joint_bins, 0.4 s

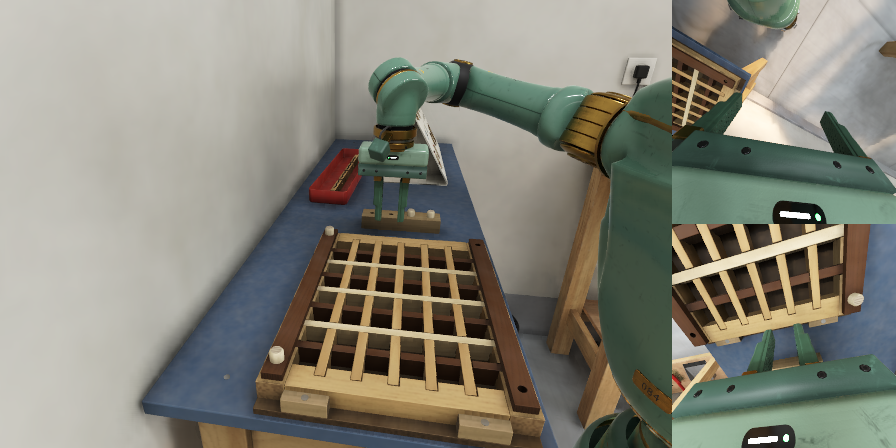R joints 129 71 -105 124 -116 112 -54, 436 -315 75, 1 1 -100, 94 -34 1, 28. L joints 130 52 -71 127 -107 140 -150, 356 206 221, 0 0 -100, 0 100 0, 110. Torso joints 194. Base. Camera 644 323 361, -16 -89 -42, -98 17 0

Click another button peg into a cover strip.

140 196 125 148 95 165 64 65 128 128 128 128 128 128 128 255 128 128 128 128
